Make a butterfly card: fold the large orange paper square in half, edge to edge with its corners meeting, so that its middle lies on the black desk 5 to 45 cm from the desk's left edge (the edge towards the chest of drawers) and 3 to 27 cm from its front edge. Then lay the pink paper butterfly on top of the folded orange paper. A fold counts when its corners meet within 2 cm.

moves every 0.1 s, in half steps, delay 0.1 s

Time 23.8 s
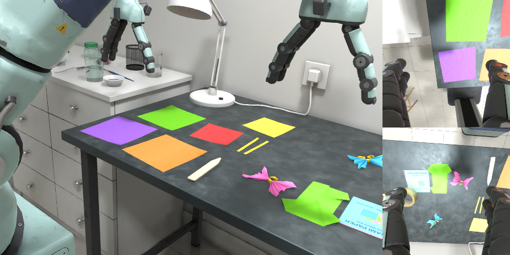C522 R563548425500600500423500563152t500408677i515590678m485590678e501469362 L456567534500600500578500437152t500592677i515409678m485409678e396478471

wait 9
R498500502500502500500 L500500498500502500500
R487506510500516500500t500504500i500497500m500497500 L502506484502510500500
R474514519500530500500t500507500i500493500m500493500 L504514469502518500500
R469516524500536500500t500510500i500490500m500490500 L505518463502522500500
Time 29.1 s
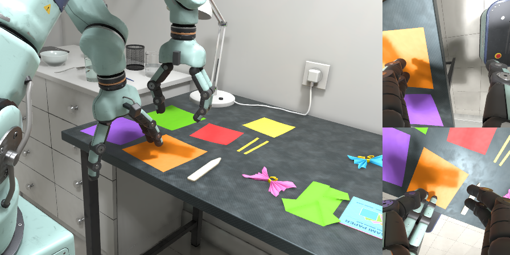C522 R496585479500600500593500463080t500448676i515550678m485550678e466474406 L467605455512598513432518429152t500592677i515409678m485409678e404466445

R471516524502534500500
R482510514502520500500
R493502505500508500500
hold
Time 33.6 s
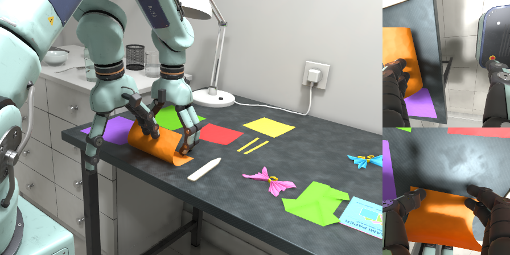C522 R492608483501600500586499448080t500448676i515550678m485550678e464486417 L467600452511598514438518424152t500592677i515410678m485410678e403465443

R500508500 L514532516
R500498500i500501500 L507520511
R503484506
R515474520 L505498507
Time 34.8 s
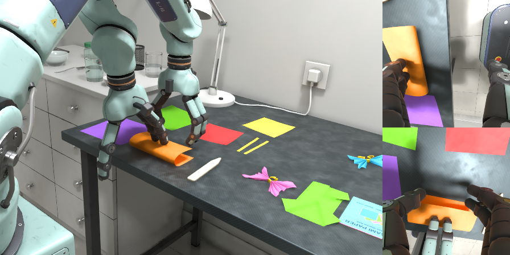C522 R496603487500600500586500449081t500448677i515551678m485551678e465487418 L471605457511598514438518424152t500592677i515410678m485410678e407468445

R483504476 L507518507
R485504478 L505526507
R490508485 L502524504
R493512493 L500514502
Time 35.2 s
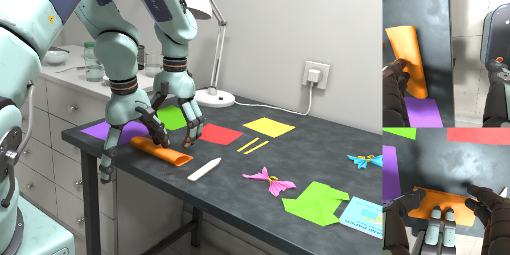C522 R493604483500600500586500449081t500448677i515551678m485551678e464484416 L472609458511598514438518424152t500592677i515410678m485410678e410471446

R498518496
R500522498
R500520498 L498488498
L495470493
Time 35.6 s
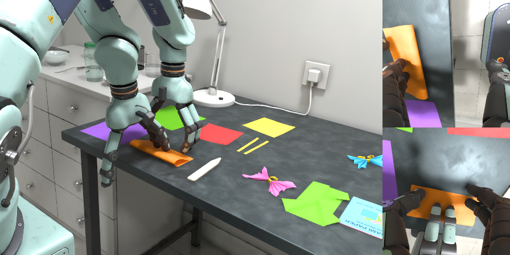C522 R492608482500600500586500449081t500448677i515551678m485551678e464485417 L472610458511598514438518424152t500592677i515410678m485410678e410471446

L488464481
Rm500499500 L476476469
L474500467
L479526475
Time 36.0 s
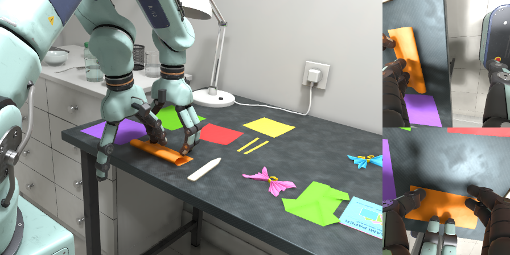C522 R492608482500600500586499449081t500448677i515551678m485551678e464485417 L469605453512598514438518424152t500592677i515410678m485410678e406466442

L488542485
L493544493
Rt500501500 L498532496
Rm500499501 L500516498
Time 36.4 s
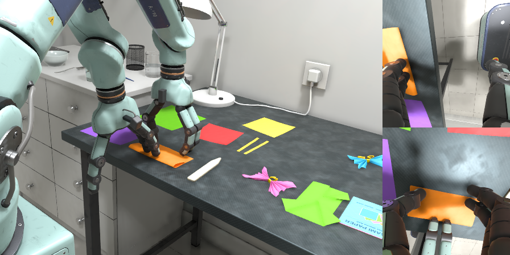C522 R492608482500600500586499449081t500448677i515551678m485551678e464485417 L466613451511598514438518424152t500592677i515410678m485409678e411469439

L501496496
L507478493
L526472481i500501501
L551482461
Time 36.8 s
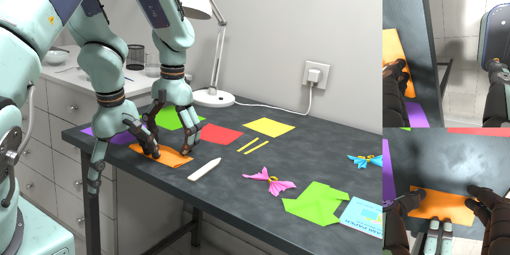C522 R492608482501600499586499449080t500448677i515551678m485551678e464485417 L468610449512598515438519424152t500592677i515409678m485409678e410468439

R500504500 L555504457
L535526471
Rm500499500 L507520495
L487492512
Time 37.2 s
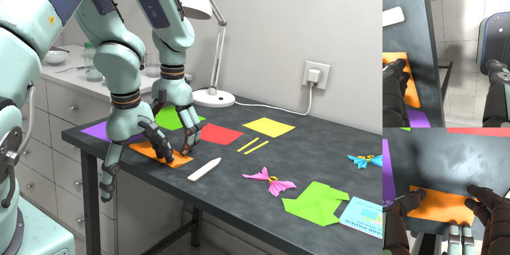C522 R492608482501600499586499449080t500448677i515551678m485551678e464485417 L476612442511598514438518424152t500592677i515409678m485409678e416472435

L465474529
Rt500499500 L441482546
L429496558e452480538
L427502560
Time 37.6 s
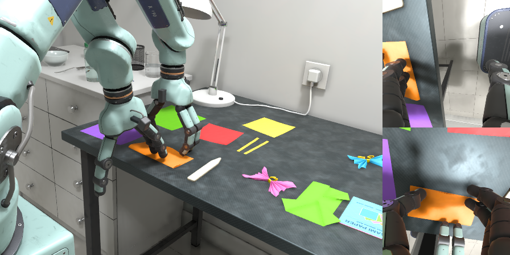C522 R492608482501600499586499449080t500448677i515551678m485551678e464486417 L467609450511598514438518424152t500592677i515410678m485409678e408467440

L440510548
L462524531
L480530515
hold
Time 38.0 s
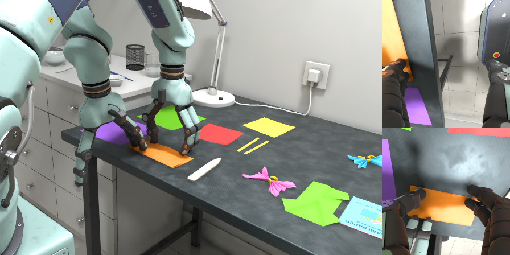C522 R492608482501600499586499449080t500448677i515551678m485551678e464486417 L457612458512598514438518424152t500592677i515410678m485409678e406467444

Li500501500
hold
Lm500502501
R500498500 L498498502i500502501
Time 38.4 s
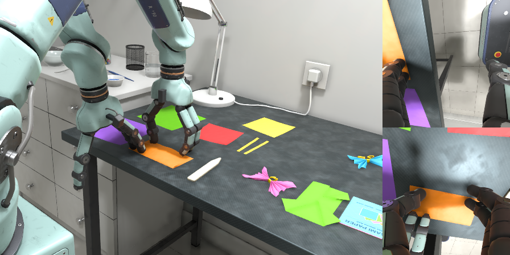C522 R492608482501600500586499449080t500448677i515551678m485550678e464486417 L456613459512598515437519424152t500592677i515408677m485408677e406467443

R502470498 L500470502i500503501
R507438495502498502500t500502500i500498500m500498500 L500438502498496500500m500502501
R524432485502484500500t500505498i500495498m500495497 L499422506494486501500i500501500
R545448472500470500500t500509493i500491493m500492492 L496426517488472502500i500499500m500499500
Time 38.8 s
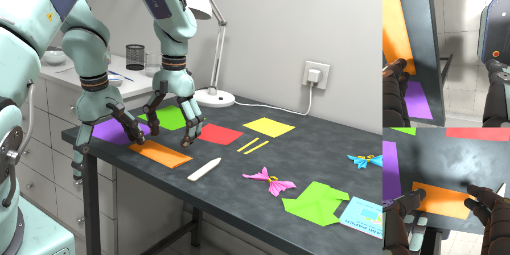C522 R494599481500600501588500452076t500449676i515549677m485548678e465480412 L456603459511598514441518421152t500592677i515411678m485410678e397462446

R568462461498462500500t500510488i500490488m500490488 L494434535486466504500m500499500
R582464451498462500500t500511485i500490485m500490485 L490438548486464504500
R592468446500462500500t500505492i500496492m500496492 L489440556486464502500
R596474443500462500500t500501498i500496494m500497494 L488444560486464502500
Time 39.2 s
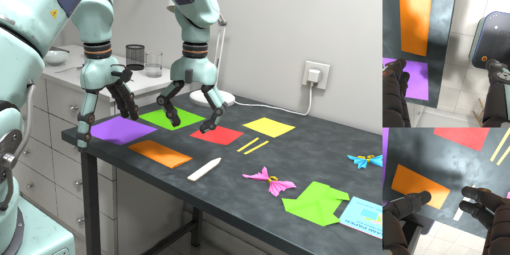C522 R510591471500600500598500478050t500463662i515536663m485535662e475476403 L454589468507600506463508408152t500592677i515409678m485409678e385460452

R590480448498462500500t500499501 L488452560486464502500
R582486451498462500500t500500499 L489456554488464502500
R569494459500464500500t500502496 L488462548492466503500
R558502466500466500500t500503500i500498499m500497499 L489464544498466502500
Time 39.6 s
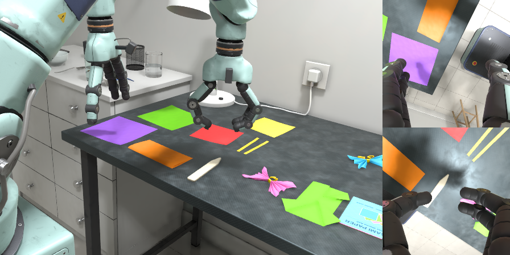C522 R527588461500600500600500506049t500463660i515533660m485534660e486475395 L452580479505600499488500401152t500592677i515409678m485409678e379460456

R552508469500468500500t500508499i500494498m500493498 L491466539500464502500
R551510471500470500500t500501499i500501500m500500501 L491466537500464502500
R549512472500470500500i500502501m500502501 L493468537498464502500
R547514472500470500500 L493468537500464502500
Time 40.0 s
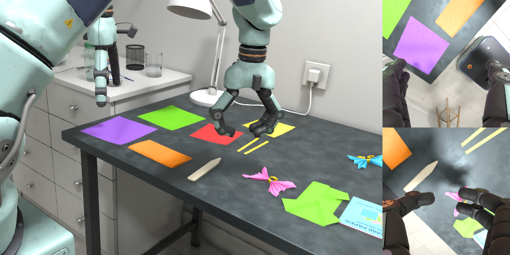C522 R538590454500600500596500528044t500466659i515532660m485532660e493477391 L450573488504600500514499401152t500592677i515409678m485409678e377459455

R545516474500468500500 L491470539500464502500
R543520474500468500500m500501500 L491472537500466502500
R539524477500470500500 L492474535498466502500
R537528477500470498500 L492476535499464504500
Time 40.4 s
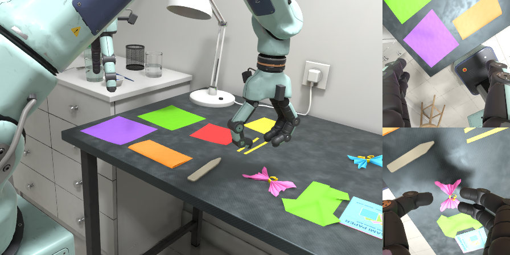C522 R547594449499600500587501549046t500465659i515533660m485533660e500481388 L448567495503600500539499408152t500592677i515409678m485409678e377458455

R534532480500468498500 L492478533501464504500
R530534482500470500500 L492480531500464502500
R519522490500482500500 L494484531500464502500
L494488531500464502500
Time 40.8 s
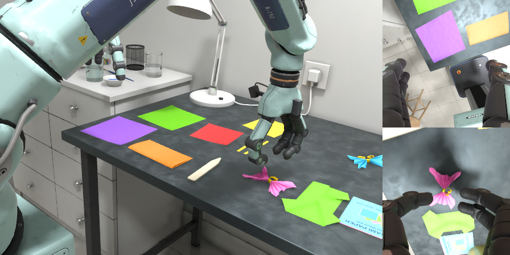C522 R553600445500600500576500565046t500465659i515533660m485533660e505485387 L446562502501600500562499422152t500592677i515409678m485409678e378459455

L494490529500466502500
L493492527500468502500
L496496517500480502500
L499500506500492500500
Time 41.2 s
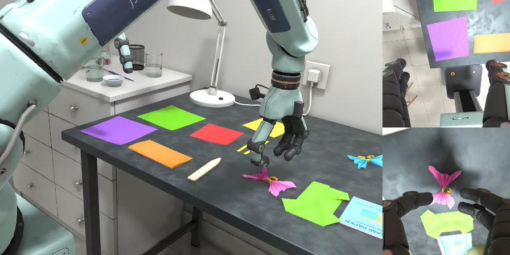C522 R553600445500600500576500565046t500465659i515533660m485533660e504485387 L445561508500600500577500437152t500592677i515409678m485409678e380460456

hold
hold
hold
R498532502
R498562502
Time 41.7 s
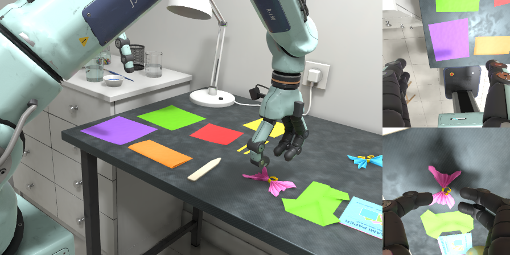C522 R553601446500600500576500565046t500465659i515533660m485533660e505486387 L445561508500600500578500437152t500592677i515409678m485409678e380460456

R498564500
R500540500
R498522500
R498514500
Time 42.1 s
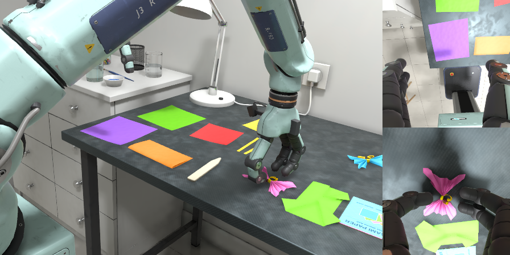C522 R553612446500600500576500565046t500465659i515533660m485533660e507491390 L445561508500600500578500437152t500592677i515409678m485409678e380460456

hold
R500502500
hold
Rt500502500i500496500m500497500
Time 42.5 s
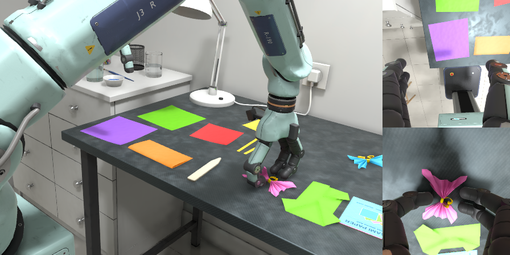C522 R553613446500600500576500565046t500465659i515533660m485533660e507491390 L445561508500600500578500437152t500592677i515409678m485409678e380460456

Rt500504500i500495500m500495500
Ri500495500
Rt500504500i500495500m500495500
Rt500505500i500495500m500495500
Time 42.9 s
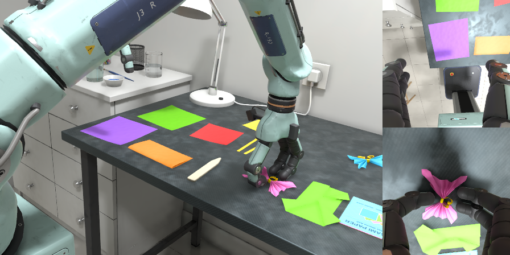C522 R553613446500600500576500565037t500469659i515528660m485528660e507491390 L445561508500600500578500437152t500592677i515409678m485409678e380460456

Ri500495500m500495500
Rt500504500i500495500m500495500
Rt500503500i500495500m500495500
Rt500503500i500495500m500495500
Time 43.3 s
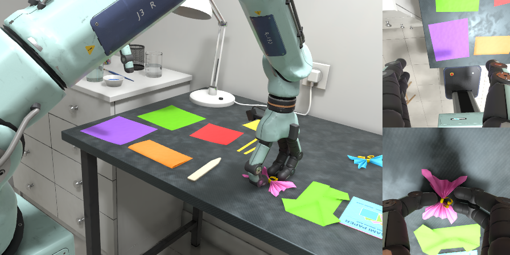C522 R553613446500600500576500565026t500473659i515522660m485522660e507491390 L445561508500600500578500437152t500592677i515409678m485409678e380460456

Rt500504500i500495500m500495500
Rt500504500i500495500m500495500
Rt500504500i500495500m500495500
Rt500499499i500501500m500495500
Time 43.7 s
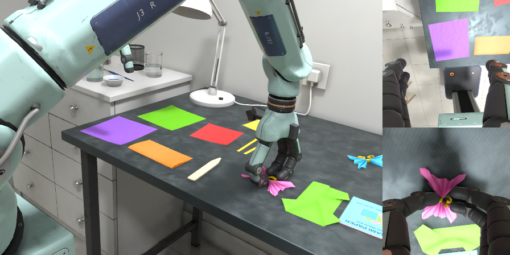C522 R553613446500600500576500565017t500477659i515516660m485517660e507491390 L445561508500600500578500437152t500592677i515409678m485409678e380460456

Ri500501500m500495500
Rm500495500
Rm500495500
Rm500495500
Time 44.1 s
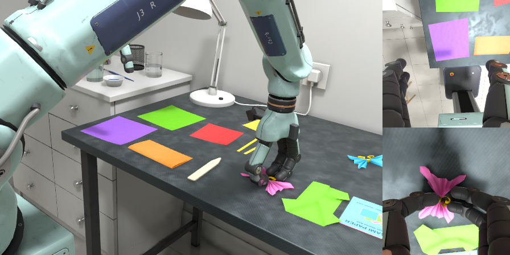C522 R553613446500600500576500565017t500475658i515517660m485512660e507491390 L445561508500600500578500437152t500592677i515409678m485409678e380460456

Rt500503500i500499500m500499499
R500500500t500504500
hold
Rt500503499i500499499
